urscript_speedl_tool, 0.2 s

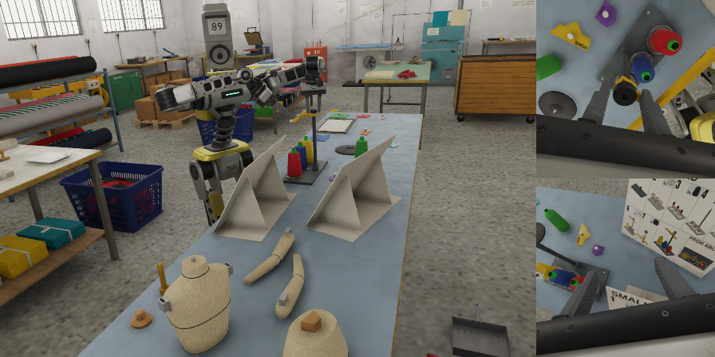R 43 336 1546, 70 71 8, 12 -1 -99, 75. L 184 399 1828, 0 100 0, -100 0 -4, 40. Base. Camera 712, -2 37 93, 100 6 0

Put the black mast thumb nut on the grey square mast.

speedl(in_tool([0.000, 0.000, 0.000, 0.00, 0.00, 0.00]), a=5) # right
rq_move(80) # right
speedl(in_tool([0.002, 0.001, -0.001, 0.02, 0.01, -1.85]), a=5) # left
rq_move(162) # left
set_base([0.000, 0.000, 0.00])
